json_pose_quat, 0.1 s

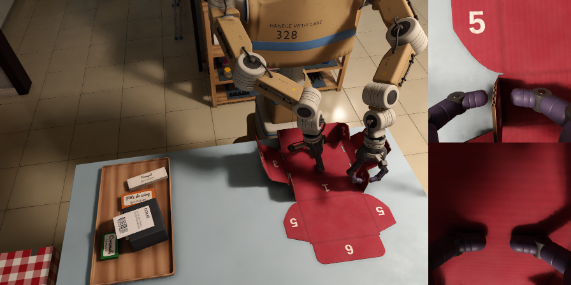R 436 -9 -3, 1 24 -97, -100 0 -1, 22, tips 0 -21 125, 0 18 126. L 570 103 35, 32 -7 -94, -3 -100 7, 22, tips 0 19 130, 0 -19 130. Base. Camera 1178 -392 1054, -65 2 -76, 11 99 -7
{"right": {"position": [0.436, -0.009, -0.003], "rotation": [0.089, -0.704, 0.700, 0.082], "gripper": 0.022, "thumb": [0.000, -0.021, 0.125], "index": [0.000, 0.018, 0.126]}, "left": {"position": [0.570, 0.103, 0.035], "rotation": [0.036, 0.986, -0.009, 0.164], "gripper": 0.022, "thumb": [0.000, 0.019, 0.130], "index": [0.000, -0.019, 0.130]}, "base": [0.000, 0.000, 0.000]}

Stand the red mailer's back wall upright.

{"right": {"position": [0.433, -0.011, -0.012], "rotation": [0.085, -0.705, 0.699, 0.086], "gripper": 0.035, "thumb": [0.000, -0.026, 0.130], "index": [0.000, 0.025, 0.130]}, "left": {"rotation": [0.036, 0.986, -0.011, 0.164], "gripper": 0.014, "thumb": [0.000, 0.015, 0.130], "index": [0.000, -0.016, 0.130]}}
